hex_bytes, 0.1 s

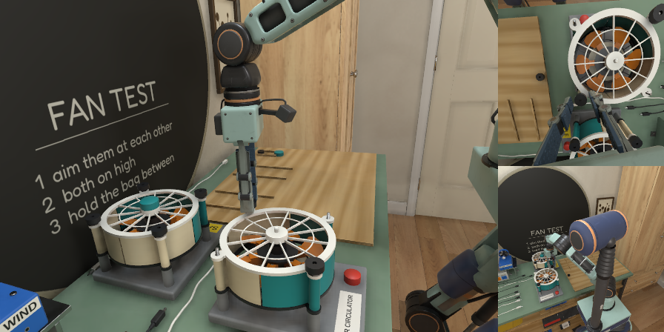R -18 283 575, 0 100 0, -16 0 -99, 40. Base. Camera 442, -2 36 93, 100 6 0

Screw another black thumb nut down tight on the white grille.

8028088037FE804588B6A800800800
